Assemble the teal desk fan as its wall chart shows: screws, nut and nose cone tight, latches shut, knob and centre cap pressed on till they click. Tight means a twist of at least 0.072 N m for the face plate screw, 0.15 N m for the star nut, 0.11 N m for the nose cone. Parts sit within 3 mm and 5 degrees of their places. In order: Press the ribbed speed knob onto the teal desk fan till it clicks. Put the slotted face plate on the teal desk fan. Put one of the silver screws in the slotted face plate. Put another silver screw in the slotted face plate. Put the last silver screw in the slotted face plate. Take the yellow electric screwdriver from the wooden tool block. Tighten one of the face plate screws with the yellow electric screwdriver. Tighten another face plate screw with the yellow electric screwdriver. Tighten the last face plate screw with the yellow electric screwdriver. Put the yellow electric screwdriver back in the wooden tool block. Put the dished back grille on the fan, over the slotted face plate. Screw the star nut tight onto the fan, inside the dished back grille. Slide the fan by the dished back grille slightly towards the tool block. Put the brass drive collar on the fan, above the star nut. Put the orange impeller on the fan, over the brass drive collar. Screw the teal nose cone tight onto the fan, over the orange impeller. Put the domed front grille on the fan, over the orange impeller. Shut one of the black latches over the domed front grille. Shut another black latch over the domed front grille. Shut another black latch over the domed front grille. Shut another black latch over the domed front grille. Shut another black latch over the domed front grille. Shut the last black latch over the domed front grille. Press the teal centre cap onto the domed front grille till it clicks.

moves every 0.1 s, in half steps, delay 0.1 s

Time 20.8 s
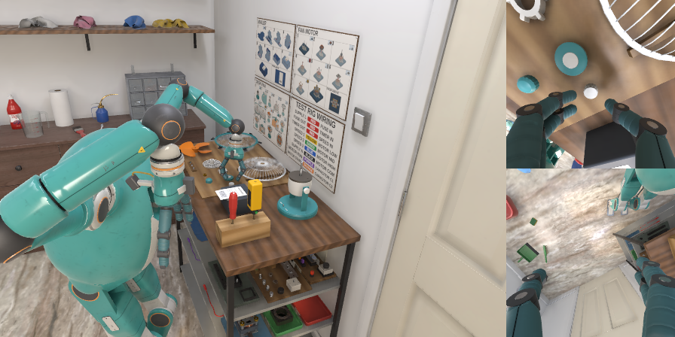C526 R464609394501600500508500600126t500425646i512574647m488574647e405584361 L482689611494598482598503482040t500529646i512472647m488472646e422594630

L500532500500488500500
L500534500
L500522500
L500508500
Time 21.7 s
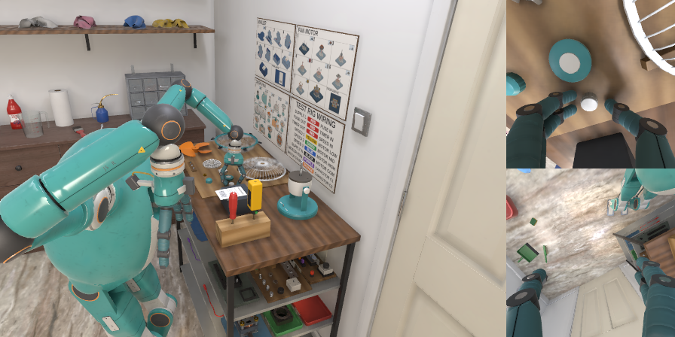C526 R464609394501600500508500600126t500425646i512574647m488574647e405584361 L482696611495598482599503490040t500529646i512472646m488472646e425595630

L500498500t500495500i500504500m500504500
Li500505500
Lt500494500m500505500
Lt500494500i500505500m500505500
Lt500495500i500505500m500504500
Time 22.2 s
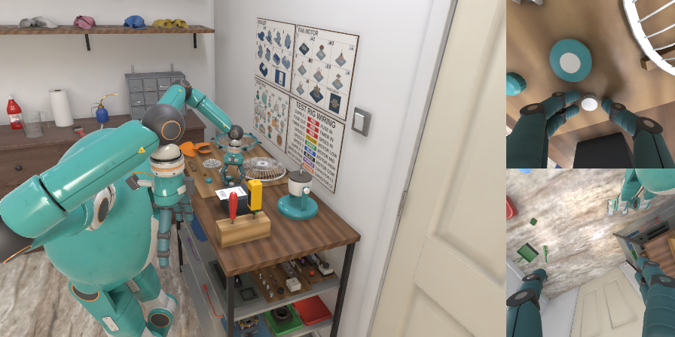C526 R464609394501600500508500600126t500425646i512574647m488574647e405584361 L482696611495598482599503490028t500523646i512477646m488477646e425594630

Lt500494500m500504500
Lt500495500i500505500m500504500
Lt500495500i500505500m500504500
Lt500499500i500505500m500505500
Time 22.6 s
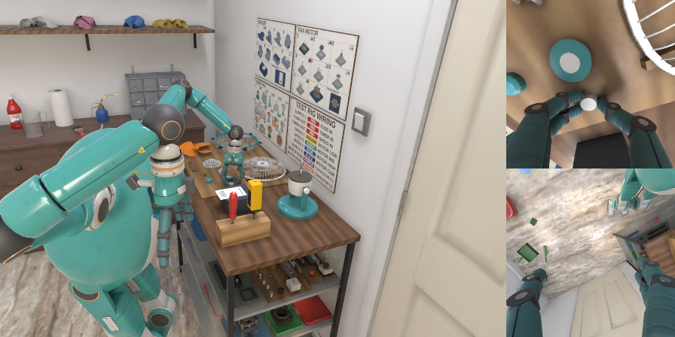C526 R464609394501600500508500600126t500425646i512574647m488574647e405584361 L482696611495598482599503490019t500517646i512482647m488481647e425594630

Lt500497499i500501500m500501500
Lt500494498i500503499m500503499
Lt500490496i500505498m500505498
Lt500490496
Lt500490496i500507497m500507497
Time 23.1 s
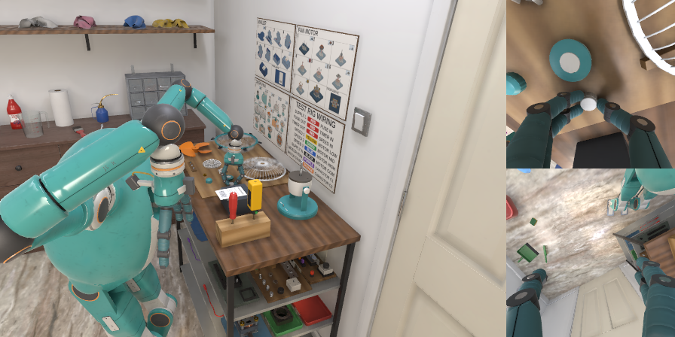C526 R464609394501600500508500600126t500425646i512574647m488574647e405584361 L483696611495598482599503490017t500516646i512482647m488482647e425594630

Lm500507498
Lt500491497
Li500507498
L500496500500498500500
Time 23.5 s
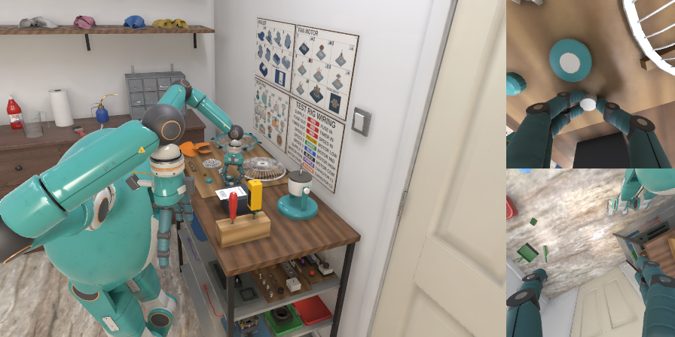C526 R464609394501600500508500600126t500425646i512574647m488574647e405584361 L482696611495598482599503490016t500516645i512483646m488482646e425594630

L502472498500494500500
L507444493500488500500
L522428479500470498500
L535428463500450500500
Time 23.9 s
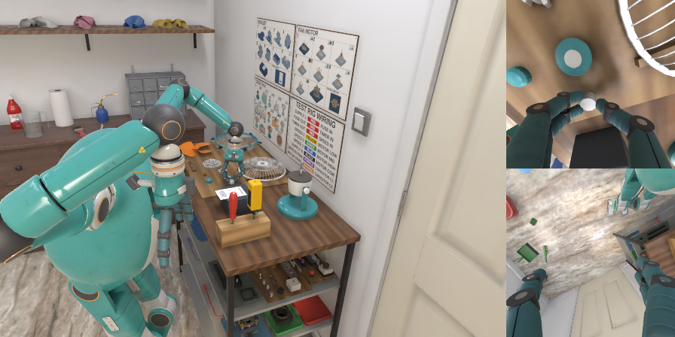C526 R464609394501600500508500600126t500425646i512574647m488574647e405584361 L484688610497598482600503497016t500515645i512482646m488482647e421593630

L551440452500440500500
L560454443500436500500
L566462436500436500500
L566468434500436500500
